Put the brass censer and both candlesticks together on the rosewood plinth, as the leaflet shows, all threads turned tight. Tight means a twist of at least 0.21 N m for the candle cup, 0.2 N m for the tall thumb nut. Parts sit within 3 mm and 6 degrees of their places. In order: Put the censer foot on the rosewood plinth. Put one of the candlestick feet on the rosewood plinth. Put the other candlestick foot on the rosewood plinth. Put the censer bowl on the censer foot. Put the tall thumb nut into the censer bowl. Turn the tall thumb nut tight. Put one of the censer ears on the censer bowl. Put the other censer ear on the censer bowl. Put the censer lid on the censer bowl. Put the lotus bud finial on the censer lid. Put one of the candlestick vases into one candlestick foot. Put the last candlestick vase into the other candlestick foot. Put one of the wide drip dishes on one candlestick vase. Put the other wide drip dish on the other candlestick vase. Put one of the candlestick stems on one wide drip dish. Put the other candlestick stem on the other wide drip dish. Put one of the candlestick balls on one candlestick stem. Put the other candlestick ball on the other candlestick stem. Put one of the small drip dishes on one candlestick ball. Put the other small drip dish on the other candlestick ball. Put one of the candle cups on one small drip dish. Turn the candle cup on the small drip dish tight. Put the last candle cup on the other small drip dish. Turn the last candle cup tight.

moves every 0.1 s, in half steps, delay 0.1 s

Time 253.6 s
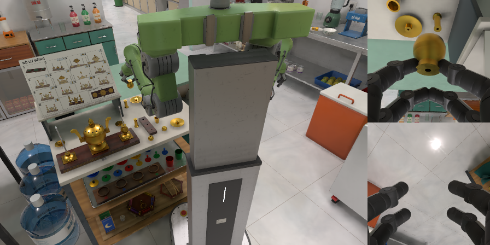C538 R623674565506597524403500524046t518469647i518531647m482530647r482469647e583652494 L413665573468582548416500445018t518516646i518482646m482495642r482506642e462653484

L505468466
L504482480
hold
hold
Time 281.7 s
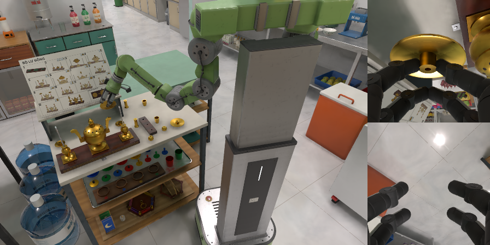C538 R666674593506597524403500524046t518469647i518531647m482530647r482469647e627652522 L386671518444582490518500402014t519513646i518484646m482495643r482505643e485654499

L437454414500486500500
L434456414500486500500
L436458413499486501500
L436458413500486503500
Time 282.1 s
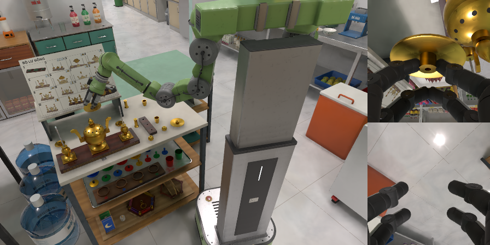C538 R666674593506597524403500524046t518469647i518531647m482530647r482469647e627652522 L375664503445582485526500404014t519513646i518484646m482495643r482505643e477649496

L437458411501486501500
L437460411500486500500
L437462411499486501500
L434466411499488501500
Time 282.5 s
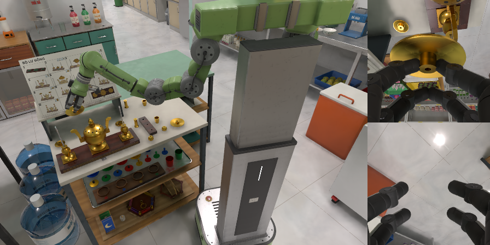C538 R666673593506597524403500524046t518469647i518531647m482530647r482469647e627652522 L361656484447582480536500407014t519513646i518484646m482495643r482505643e464641491

L436472413500488503500
L445488423501490501500
L457506439501492501500
L478524466
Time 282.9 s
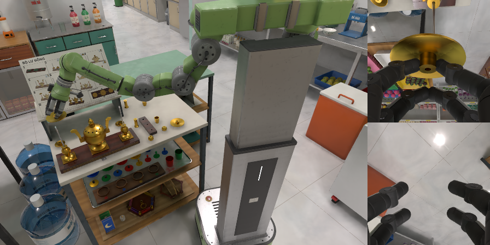C538 R665673593506597524403500524046t518469647i518531647m482530647r482469647e627652522 L349653467449582476543500410014t519513646i518484646m482495643r482505643e453632484

L495534488499498501500
L504526502
hold
hold
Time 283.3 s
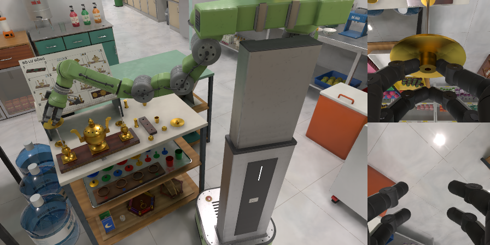C538 R666673593506597524403500524046t518469647i518531647m482530647r482469647e627652522 L347658464449582474544500410014t519513646i518484646m482495643r482505643e452632483

hold
L503498497
hold
hold
L506496498
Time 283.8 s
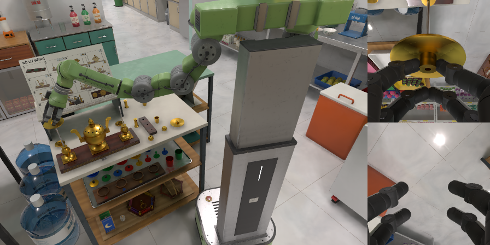C538 R665673593506597524403500524046t518469647i518531647m482530647r482469647e627652522 L347659464449582474544500410014t519513646i518484646m482495643r482505643e452633483

hold
hold
hold
L500502500i501531484
L499508501500500503500i501531484
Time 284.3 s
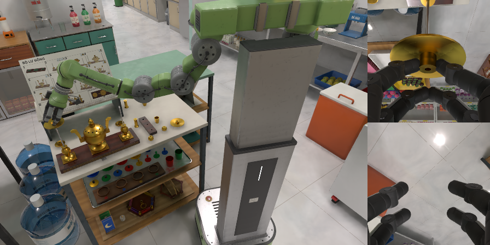C538 R666673593506597524403500524046t518469647i518531647m482530647r482469647e627652522 L347659464449582474544500410014t519513646i518484646m482495643r482505643e452633483

L499510501i501531484
L501508499i501531484
L503506497i501531484
L503506497i501531484
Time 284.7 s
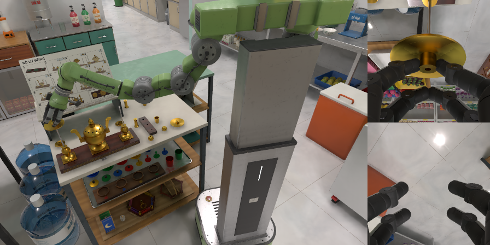C538 R665673593506597524403500524046t518469647i518531647m482530647r482469647e627652522 L346661464448581474544500410014t519514646i518484646m482495643r482505643e453634483

L503506497i501531484
L504506499i502531484
Li502531484
Li502531484
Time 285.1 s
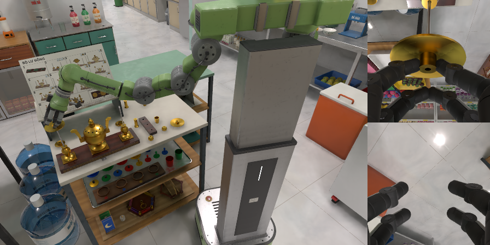C538 R666673593506597524403500524046t518469647i518531647m482530647r482469647e627652522 L347663464448581474544500410014t519514646i518484646m482495643r482505643e453635483

Li502531484
Li502531484
Li502531484
Li502531484
L501502499i502531484
L503514497i502531484
L503532497i502531484
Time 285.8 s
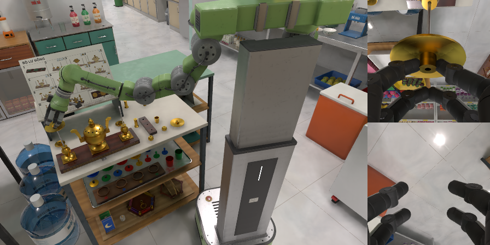C538 R666673593506597524403500524046t518469647i518531647m482530647r482469647e627652522 L347664464448581474544500410014t519514646i518484646m482495643r482505643e453635483

L503552497i502531484
L503564500i502531484
L504570499i502531484
L503570500i502531484
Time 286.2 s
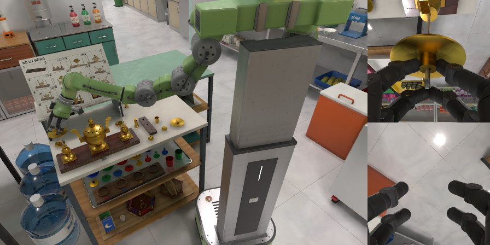C538 R666673593506597524403500524046t518469647i518531647m482530647r482469647e627652522 L347674464448581474544500410014t519514646i518484646m482495643r482505643e455639483

L503568497i502531484
L504558499i502531484
L504538499i502531484
L503522500i502531484
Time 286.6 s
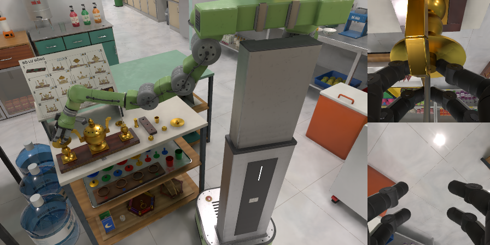C538 R666673593506597524403500524046t518469647i518531647m482530647r482469647e627652522 L347688464448581474545500410014t519514646i518484646m482495643r482505643e456643483

L501512499i502531484
L503506497i502531484
Li502531484
Li502531484
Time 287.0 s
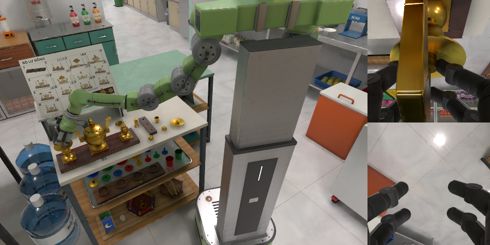C538 R666673593506597524403500524046t518469647i518531647m482530647r482469647e627652522 L347692464448581474544500410014t519513646i518484646m482495643r482505643e457643483

Li502531484
Li502531484
Lt500490495i501516493m500511494r500489494
Lt500499500i500501500m500501500r500499500
Lt500501500i500499500m500499500r500501500
Lt500501500i500499500m500499500r500501500
L501500499t500502500i500499500m500498500r500502500
Lt500502500i500498500m500498500r500502500
Lt500509500i500491500m500487501r500512501
Lt500511500i500492500m500486502r500514502
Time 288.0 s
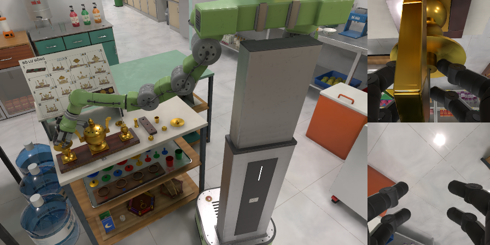C538 R666673593506597524403500524046t518469647i518531647m482530647r482469647e627652522 L347692464448581474544500410019t519516646i518481647m482492644r482509644e456643483

Lt500512500i500492500m500487502r500512502
Lt500509501i500494501r500507502
L504488499t500508501i500495500m500496501r500504501
L503464497t500503501i500500501m500499500r500501500
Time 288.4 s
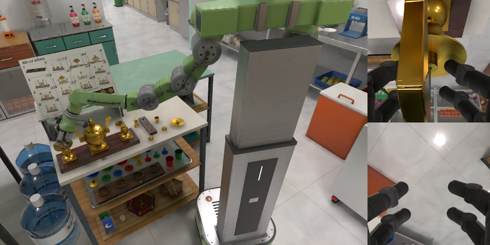C538 R666674593506597524403500524046t518469647i518531647m482530647r482469647e627652522 L347692464448581474544500410035t518526645i518474646m482478646r482522646e456643483

L501432499t500493499i500511497m500509497r500491497
L501406499t500482496i500524493m500521493r500479493
L515398505500506497500t500500501i500500501m500497501r500503501
L537404515502518496500t500501501i500496502m500494502r500506502
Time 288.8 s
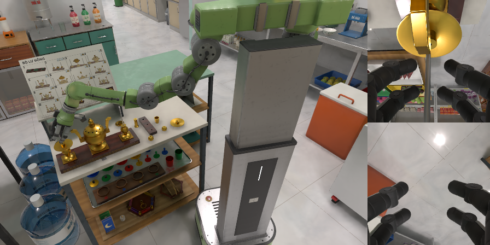C538 R665673593506597524403500524046t518469647i518531647m482530647r482469647e627652522 L347680464447581474544500410022t518521645i518483644m482485643r482515644e456641483

L559418528502526493500t500506502i500489504m500487504r500513504
L576430537502532490500
L582440544503534489500
L586450549503534489500i500498500
